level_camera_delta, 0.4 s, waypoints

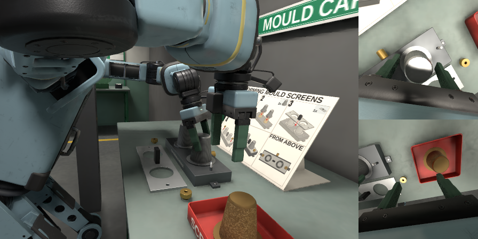R 104 151 413, 0 100 1, 30 0 -95, 82. L 87 224 638, 31 94 -16, -47 0 -88, 82. Base. Camera 318, 1 23 97, 100 -4 0

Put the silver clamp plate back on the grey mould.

R500500500 L471438512502495502500 B500500500
